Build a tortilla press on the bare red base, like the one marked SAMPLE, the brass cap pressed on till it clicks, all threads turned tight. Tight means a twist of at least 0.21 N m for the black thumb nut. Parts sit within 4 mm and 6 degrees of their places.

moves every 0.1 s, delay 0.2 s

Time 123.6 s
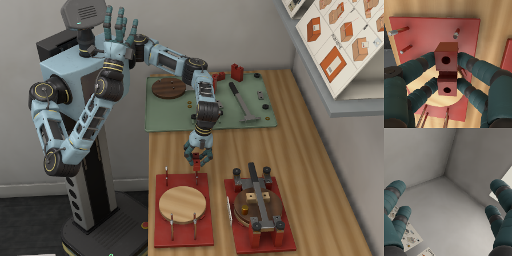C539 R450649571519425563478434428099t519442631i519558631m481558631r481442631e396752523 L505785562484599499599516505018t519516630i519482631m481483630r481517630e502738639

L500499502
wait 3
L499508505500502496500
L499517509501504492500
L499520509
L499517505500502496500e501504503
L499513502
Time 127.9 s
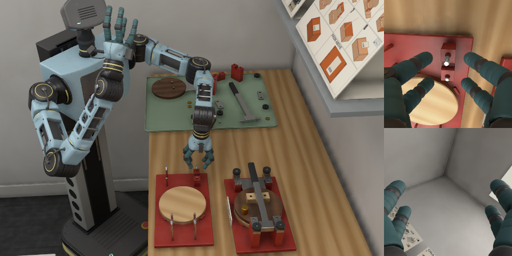C539 R450649571519425563478434428099t519442631i519558631m481558631r481442631e396752523 L507792573492600499599508512036t519526631i519474631m481474631r481525631e508741651

L512499577503476500500
L511500577503476500500
L511500577503476499500
L510500577503476499500
L510500577503476500500
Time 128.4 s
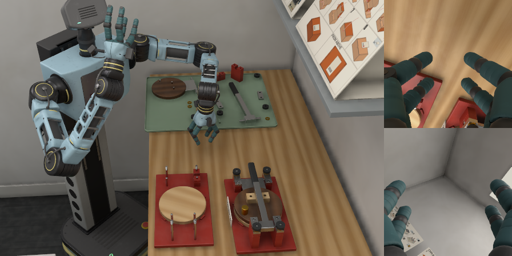C539 R450649572519425563478434428099t519442631i519558631m481558631r481442631e396752523 L512791606493600499589506545036t519526631i519474631m481474631r481526631e512741683

L510500577503476500500
L511500577503476500500
L511500577503476500500
L511500576502476500500
L511500576502475499500
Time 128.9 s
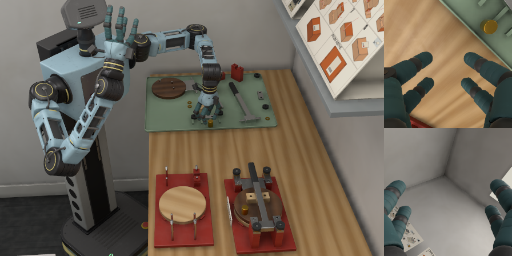C539 R450649572519425563478434428099t519442631i519558631m481558631r481442631e396752523 L517791640495600499567504574036t519526631i519474631m481474631r481526631e500736714

L510499577502475499500e451480545
L510499577502476499500e450482537
L510499576502476499500e451486531
L511500576502476499500
L511500576502476499500
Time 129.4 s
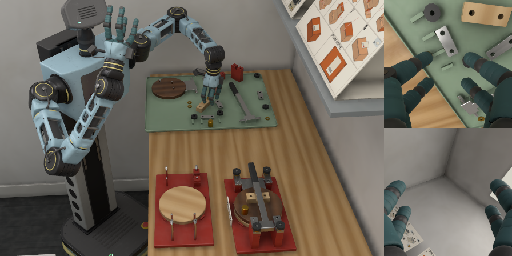C539 R450649572519425563478434428099t519442631i519558631m481558631r481442631e396752523 L522791673496600499535502593036t519526631i519474631m481474631r481526631e478727734

L511500576502476499500
L510499576502476499500
L510499576502476499500
L510499576502476499500
L511499576501476499500e485499503
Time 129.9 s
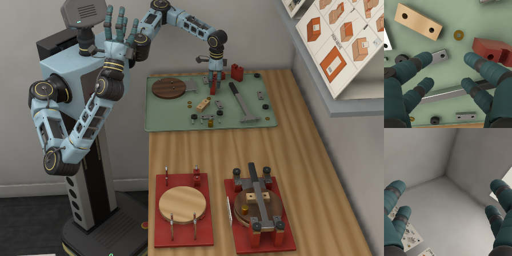C539 R450649572519425563478434428099t519442631i519558631m481558631r481442631e396752524 L527791707497600499499501600036t519526631i519474631m481474631r481526631e461722741

L511499576501476498500e491502502
L511499575501476498500e497504501
L510501572502477498500
L507512553502483499500
L504521532502490499500
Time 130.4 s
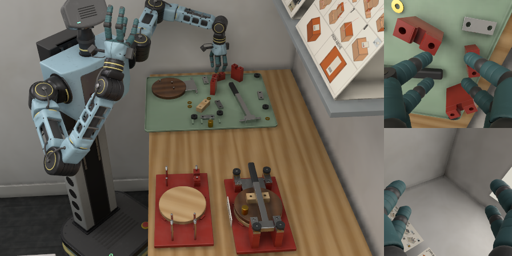C539 R450649572519425563478434428099t519442631i519558631m481558631r481442631e396752523 L532791740499600499464501593036t519526631i519474631m481474631r481526631e457722741

L501519514
hold
hold
hold
hold
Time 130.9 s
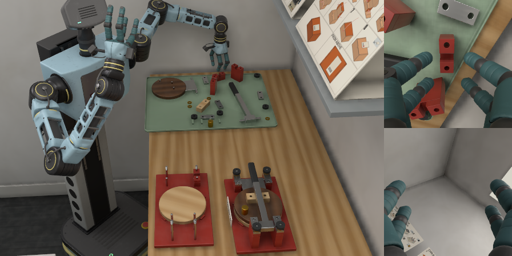C539 R450649572519425563478434428099t519442631i519558631m481558631r481442631e396752523 L533797748500600500456500590036t519526631i519474631m481474631r481526631e459723741

hold
hold
L499499499
L498499498
hold
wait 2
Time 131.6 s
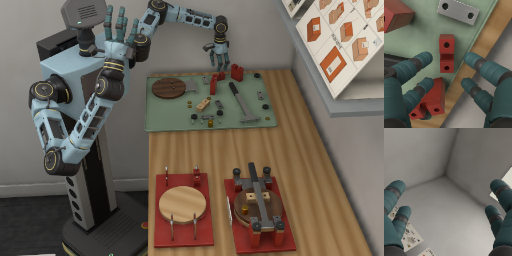C539 R450649572519425563478434428099t519442631i519558631m481558631r481442631e396752523 L533797748500600501456499590036t519526631i519474631m481474631r481526631e459723741

L500511500499499500500
L501523500
L501530500
L500529500
L499522500500500499500
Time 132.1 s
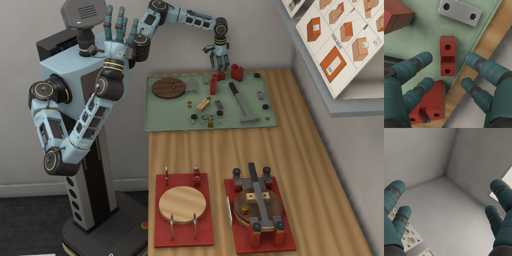C539 R450649572519425563478434428099t519442631i519558631m481558631r481442631e396752523 L533802748499600500455500589036t519526631i519474631m481474631r481526631e461725741

L498515500t500496500i500505500m500504500r500496500
L498508499
Lt500496500m500504500r500496500
Lt500496500i500504500m500504500r500496500
Lt500496500i500504500m500504500r500496500
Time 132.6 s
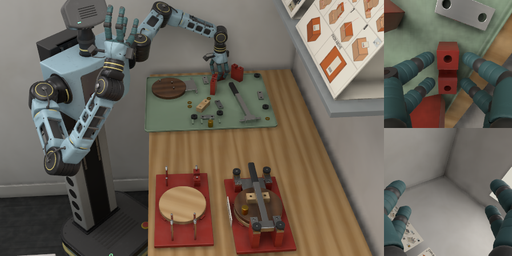C539 R450649572519425563478434428099t519442631i519558631m481558631r481442631e396752523 L533811748500600500455500589029t519523631i519478631m481477631r481523631e463726740

L499499500t500496500i500504500m500504500r500496500
Lt500496500i500504500m500504500r500496500
Lt500501500i500499500m500504500r500501500
Lt500493497i500512495m500511496r500488496
Lt500484493i500525488m500523489r500476489
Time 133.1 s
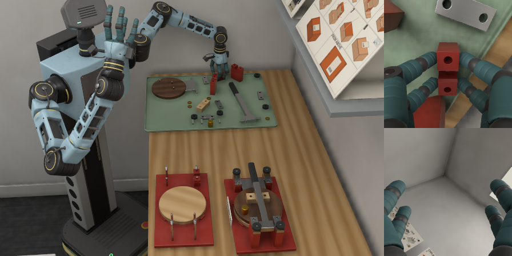C539 R450649572519425563478434428099t519442631i519558631m481558631r481442631e396752523 L533811748500600500455500589022t519519631i519481631m481481631r481519631e463726740

L499498500t500477489i500534481m500532482r500466481
L499492500t500479490i500532483m500531483r500467482
L498484500r500468482
L498468500t500480491
L498453499
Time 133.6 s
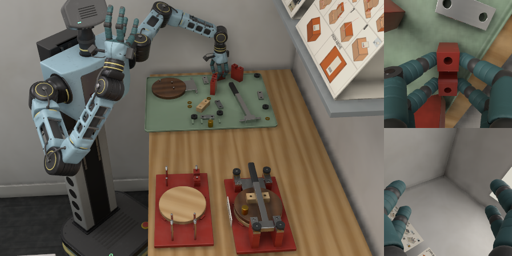C539 R450649572519425563478434428099t519442631i519558631m481558631r481442631e396752523 L533809748500600500455500589018t519517629i519483630m481483630r481517630e462726741

L498440494500502500500e487491502
L497435484500505500500
L494446465500511500500
L490463447500516500500
L488481432500520501500
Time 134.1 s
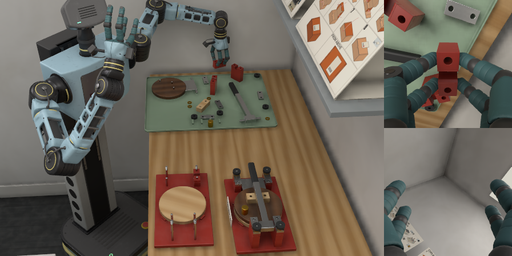C539 R450649572519425563478434428099t519442631i519558631m481558631r481442631e396752523 L533785743501600500460500592018t519517629i519483630m481483630r481517630e456721741

L487492426500522501500
L486498424499523501500
L485499424499523500500
L483500424499523500500e519507497
L483499424499523500500
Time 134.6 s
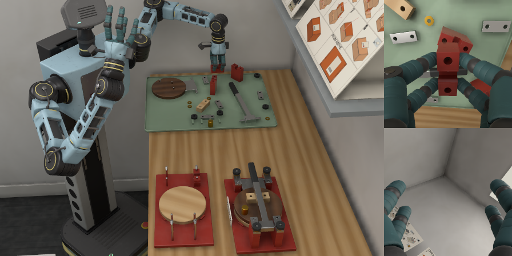C539 R450649572519425563478434428099t519442631i519558631m481558631r481442631e396752523 L528781711500600501491499600018t519517629i519483630m481483630r481517630e458720741

L482499424499523501500
L481499424499523501500
L480500424499522501500
L478500425499522500500
L477500425498522500500
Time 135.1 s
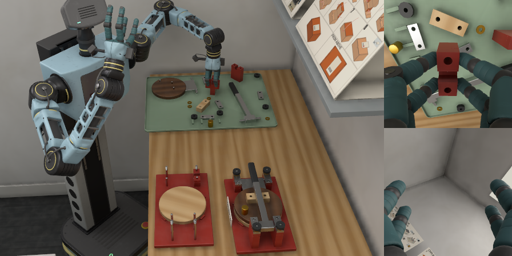C539 R450649572519425563478434428099t519442631i519558631m481558631r481442631e396752523 L521781678500600501525499597018t519517629i519483630m481483630r481517630e472723737

L476499425498523500500
L475499425499523501500
L475499426499522500500
L474500426499522500500e549523436
L473499426499522500500e542520433
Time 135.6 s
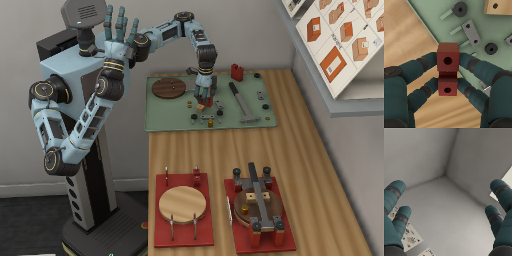C539 R450649572519425563478434428099t519442631i519558631m481558631r481442631e396752523 L512781646500600501556500583018t519517629i519483630m481483630r481517630e496733720

L471499427499522500500e535516426
L470499428499522500500e527513424
L469499429499522500500
L469499429499523500500
L468499429499523500500
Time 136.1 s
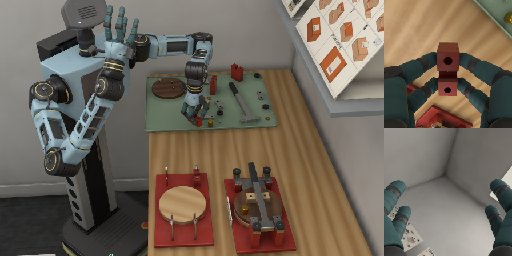C539 R450649572519424563478434428099t519442631i519558631m481558631r481442631e396752523 L501781614500600501580500560018t519517629i519483630m481483630r481517630e511740688

L467499430499523500500
L466500430499523500500
L465499431499523500500
L464500431498523500500
L465501435498522500500
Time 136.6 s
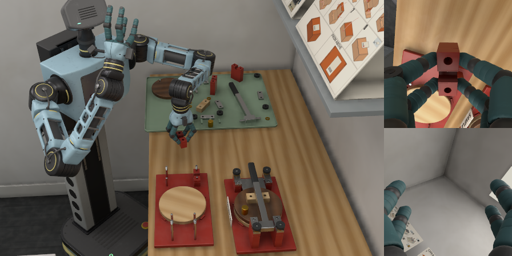C539 R450649571519424563478434428099t519442631i519558631m481558631r481442631e396752523 L488781582499600501596500529018t519517629i519483630m481483630r481517630e509741654

L472507449498517499500e473495452
L481513465499512499500e479497468
L490512482
L497507494498503500500
hold
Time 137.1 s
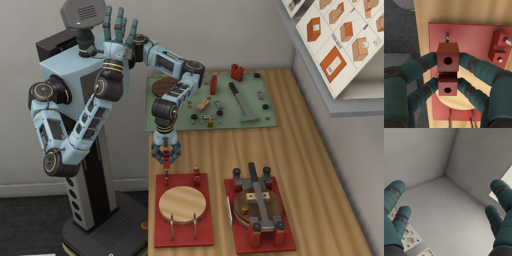C539 R450649571519424563478435428099t519442631i519558631m481558631r481442631e396752523 L477784561500600502600500506018t519517629i519483630m481483630r481517630e499740633

hold
L500499501
L499500501
L499508505
L499517509
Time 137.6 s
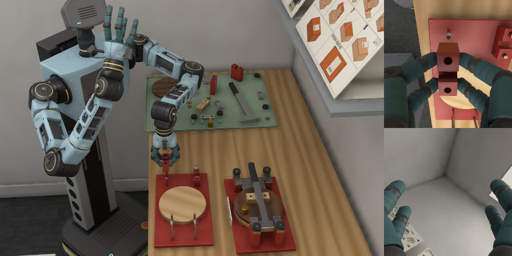C539 R450649571519424563478434428099t519442631i519558631m481558631r481442631e396752523 L477785561499600500600501505018t519517629i519483630m481483630r481517630e499740634

L500520509500501500500t500481492m500531482
L500517506
L500513503
L499511502
L500511501
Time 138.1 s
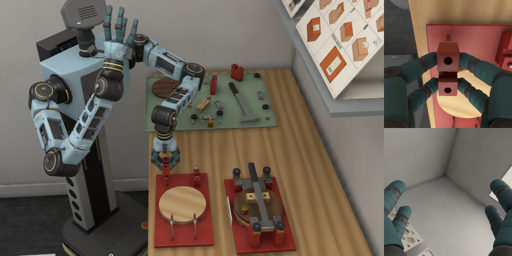C539 R450649571519425563478434428099t519442631i519558631m481558631r481442631e396752523 L477792563499600500600501504018t519517630i519483630m481483630r481517630e500744636

L500512501
L500512501
L499510502
hold
L499502501
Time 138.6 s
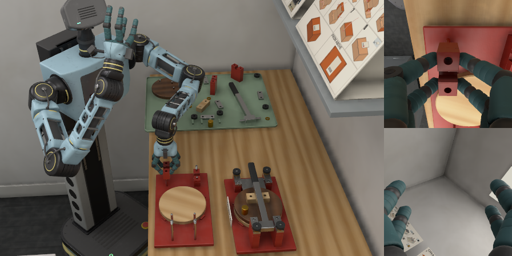C539 R450649571519424563478434428099t519442631i519558631m481558631r481442631e396752523 L477798563499600500600501504018t519517630i519483630m481483630r481517630e499746636

hold
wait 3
L500499502
L500499503
hold
L500499502
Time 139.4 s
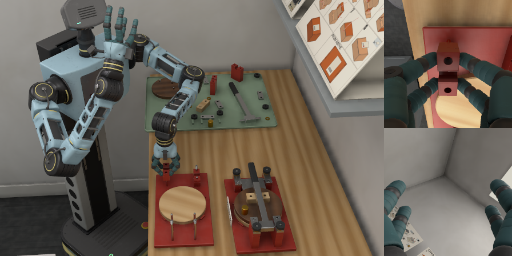C539 R450649571519424563478434428099t519442631i519558631m481558631r481442631e396752523 L477798563499600500600501504018t519517630i519483630m481483630r481517630e499747637

hold
hold
L500512502
L500524502
L500527502
L499521502
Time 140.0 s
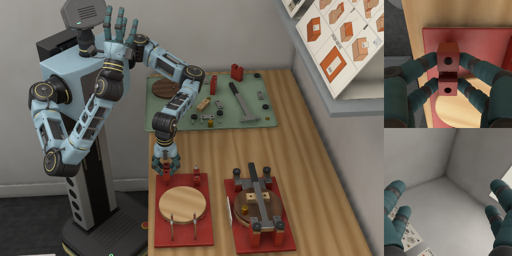C539 R450649571519424563478434428099t519442631i519558631m481558631r481442631e396752523 L477801563500600500600500504018t519517630i519483630m481483630r481517630e499748637

L499512502
hold
hold
Lr500467481
hold
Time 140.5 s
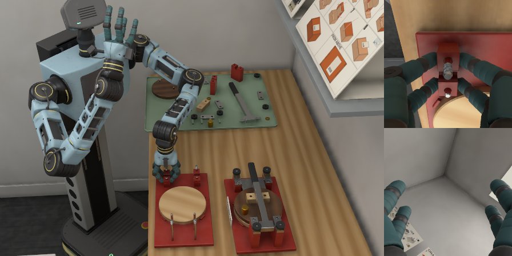C539 R450649571519424563478434428099t519442631i519558631m481558631r481442631e396752523 L477808563499600500600501504018t519517630i519483630m481483630r481517630e499751637

L500500501t500486495i500524489m500525488r500474487
Lt500495499i500509497m500509497r500491497
Lt500501500i500499500m500499500r500501500
Lt500503500i500497500m500497500r500503500
Lt500504500i500496500m500496500r500504500
hold
Lt500501500
Lt500502500i500497500m500497500r500503500
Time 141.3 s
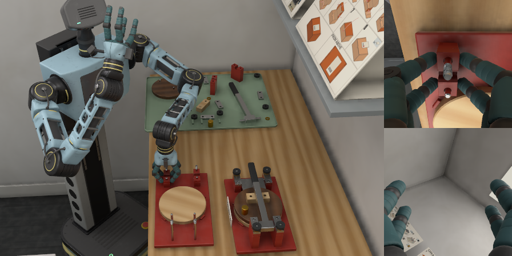C539 R450649571519424563478434428099t519442631i519558631m481558631r481442631e396752523 L477808563499600500600501504026t519521630i519479630m481479630r481521631e498751637

L499496502
L500482502t500503501
L500466503500499500500t500507501i500493501m500493501r500507501
L502449509500498500500t500518501i500482501m500482501r500518501
L504442520500496501500t500528500i500471500m500471500r500529500e514475512
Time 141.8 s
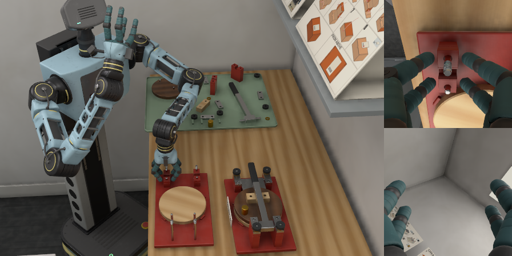C539 R450649571519424563478434428099t519442631i519558631m481558631r481442631e396752523 L477803564500600500600500505034t519526631i519475631m481475631r481525631e499749637

L510454540501492504500t500527500i500472500m500472500r500528500
L515472558502487506500r500519499
L519488571502484507500
L520496576503484507500
L519500577504484507500
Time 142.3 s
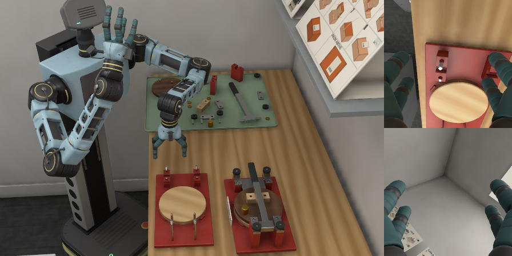C539 R450649571519425563478434428099t519442631i519558631m481558631r481442631e396752523 L481786581494600500598506519097t519557631i519444632m481444632r481556631e508744653

L519500576504483507500
L519500576505483507500
L519500576505483507500e491490580
L518501576505484507500e483484580
L518500576505484507500e475478577
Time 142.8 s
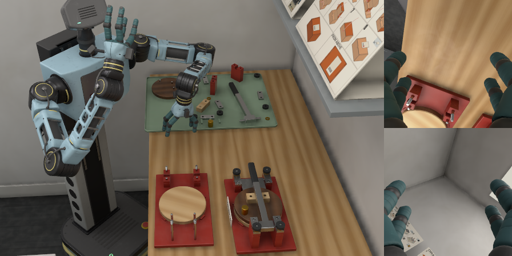C539 R450649571519425563478434428099t519442631i519558631m481558631r481442631e396752523 L490786614484599501589514543099t519558631i519443631m481443631r481557631e510744689

L518500576506484507500
L518500576506483507500
L519500576507484506500
L519500576507484506500
L518500576507484506500
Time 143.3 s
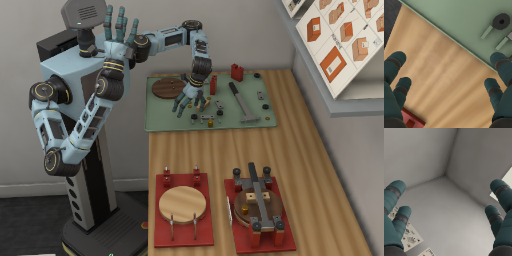C539 R450649572519425563478434428099t519442631i519558631m481558631r481442631e396752523 L498786647474596502574519564099t519558631i519443631m481443631r481557631e495733721

L518500576507484506500
L518500576507484506500
L519499576508484506500
L519499576508484506500
L518500576509485506500
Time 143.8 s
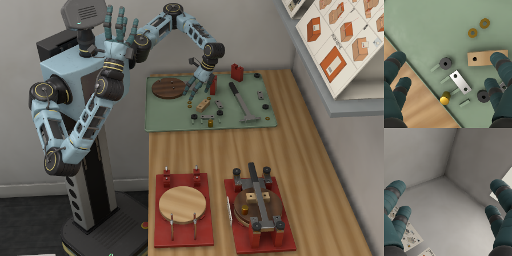C539 R450649572519425563478434428099t519442631i519558631m481558631r481442631e396752523 L506786681464593503554519582099t519558631i519443631m481443631r481557631e475723735

L518500576509485506500
L518500576510485506500
L518500576510485505500
L518500576510486505500
L518499576510486505500
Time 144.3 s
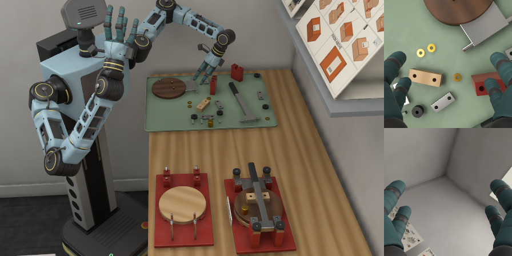C539 R450649572519425563478434428099t519442631i519558631m481558631r481442631e396752523 L514786714454589504532512594099t519558631i519443631m481443631r481557631e470719737

L517500574510487505500
L513505561509489504500
L509508545508492503500
L504507525
hold
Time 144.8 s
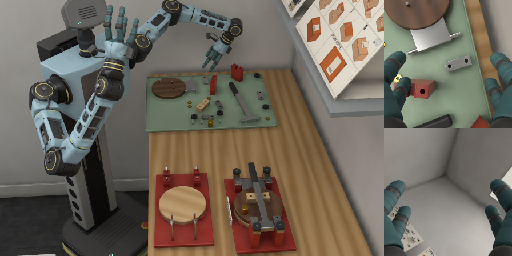C539 R450649572519425563478434428099t519442631i519558631m481558631r481442631e396752523 L521787742446584504513503599099t519558631i519443631m481443631r481557631e476721734

L499501504
hold
hold
B501499501
B504494507
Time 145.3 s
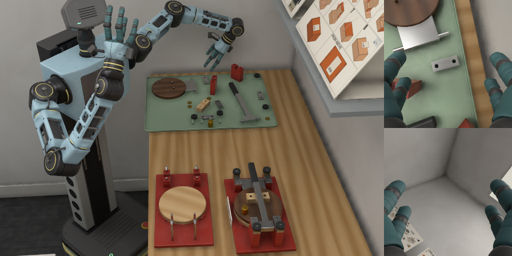C539 R450649572519425563478434428099t519442631i519558631m481558631r481442631e396752523 L522789745446584506512500599099t519558631i519443631m481443631r481557631e478722734

B511484517
B520473529
B528464540
B533458547
B536454551
